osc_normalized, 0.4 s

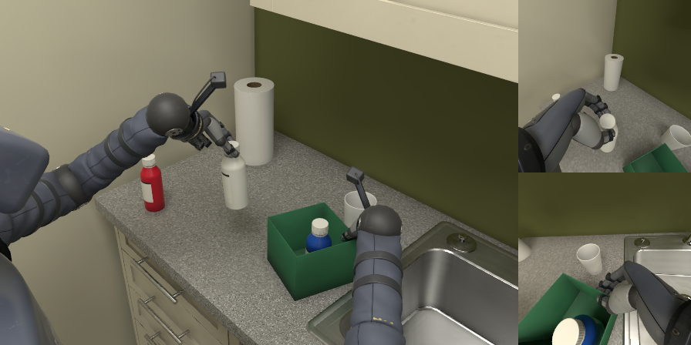R 731 12 101, -4 67 -74, 98 -13 -17, 0, tips 16 38 124, 25 53 126, 7 53 125, -10 42 57, -22 42 52. L 605 243 268, 57 -25 -78, -40 -92 0, 25, tips 15 -25 124, 23 -65 125, 6 -65 126, -10 -43 56, -22 -42 51. Camera 21 -498 799, 56 63 -53, 74 -67 -1

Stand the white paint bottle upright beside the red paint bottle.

[0.000, 0.001, 0.000, 0.000, 0.000, 0.000, 1.00, 0.000, 0.000, 0.000, 0.000, 0.000, 0.000, 0.000, 0.000, 0.000, 0.000, 0.000, 0.000, 0.000, 0.000, 0.000, -0.193, 0.523, -0.207, 0.008, 0.012, 0.300, 0.78, 0.000, 0.000, 0.000, 0.000, 0.000, 0.000, 0.000, 0.000, 0.000, 0.000, 0.000, 0.000, 0.000, 0.000, 0.000]
